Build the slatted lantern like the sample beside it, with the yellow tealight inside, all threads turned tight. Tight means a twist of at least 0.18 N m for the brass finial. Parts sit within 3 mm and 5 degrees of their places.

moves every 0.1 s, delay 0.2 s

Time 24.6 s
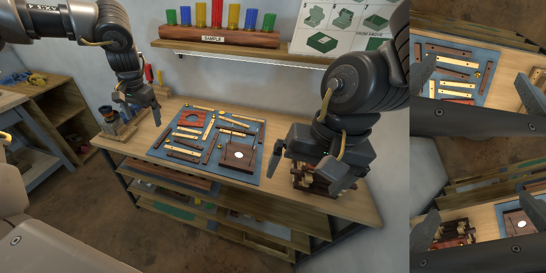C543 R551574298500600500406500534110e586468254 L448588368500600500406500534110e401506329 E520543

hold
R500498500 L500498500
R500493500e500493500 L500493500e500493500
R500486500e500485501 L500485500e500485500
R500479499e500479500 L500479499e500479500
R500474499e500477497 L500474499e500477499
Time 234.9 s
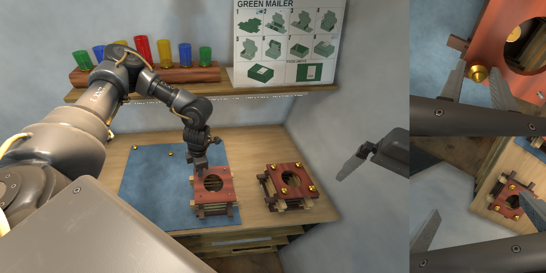C546 R581573285500600500427500568110e610476233 L495648347500600500539500408033e446547364 E532546

L500500499500443500500
L500500500500443501500
L500499501500442501500e501502501
L500500500500443500500
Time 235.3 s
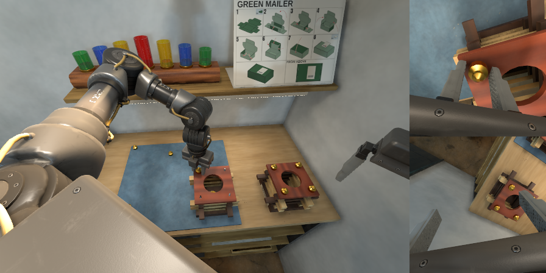C546 R581573285500600500427500568110e610476233 L495648346500600500595500468033e444549364 E532546

L500500500500443500500
L500500499500442500500e499503500
L500499500500442500500
L500499500500442500500
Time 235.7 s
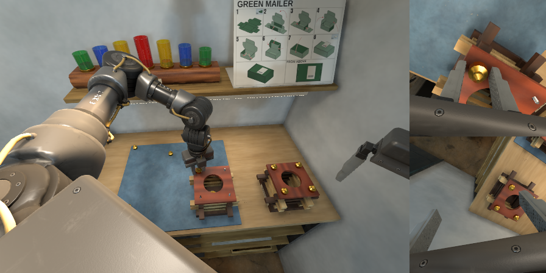C546 R581573285500600500427500568110e610476233 L495648347500600500588500548033e444551364 E532546

L500500500500442500500
L500500500500442501500e501504500
L500500500500443500500
L500499500500442500500
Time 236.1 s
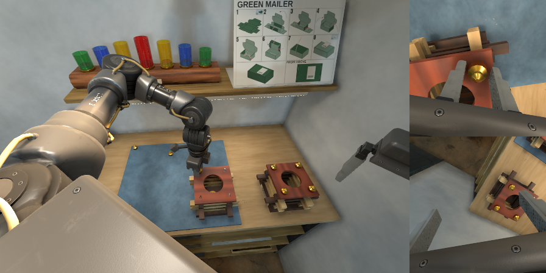C546 R581573285500600500427500568110e610476233 L495648347500600500522500597033e443553364 E532546

L500499499500442500500e499501500
L500500499500447500500
L500500500500466500500
hold
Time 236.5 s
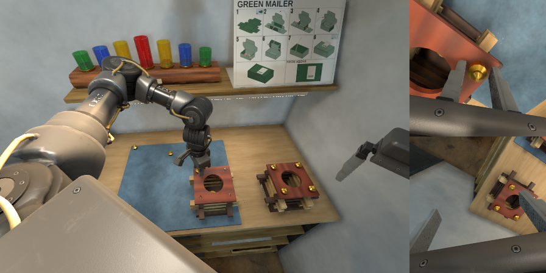C546 R581573285500600500427500568110e610476233 L495647347500600500443500582033e442554364 E532546

L500500500
hold
L500500500500500500500
L500500500500512500483
L500500500500535500500
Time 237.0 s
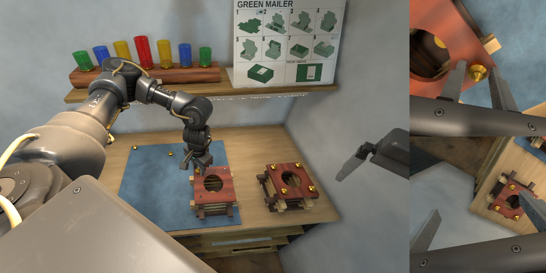C546 R581573285500600500427500568110e610476233 L495647347500600500428500569033e442555363 E532546

L500500499500551500500e503496500
L500500500500557500500
L500500500500557500500
L500500500500557500500e504496500
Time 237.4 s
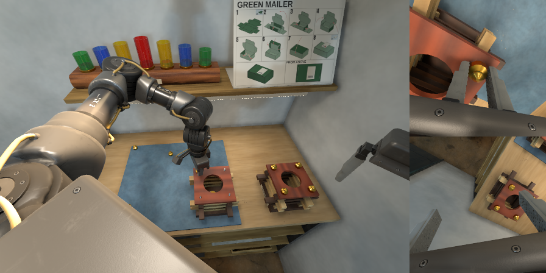C546 R581574285500600500427500568110e610476233 L495648347500600500472500596025e442555364 E532546

L500500500500557500500
L500500500500558500500
L500500500500558500500e503496500
L500500500500557500500
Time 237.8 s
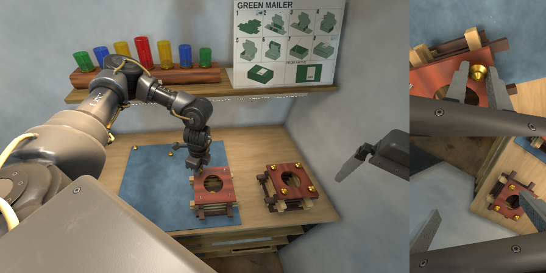C546 R581574285500600500427500568110e610476233 L495648347500600500553500585025e443553364 E532546

L500500500500557500500
L500500500500557500500e503494501
L500500500500558500500
L500500500500557500500
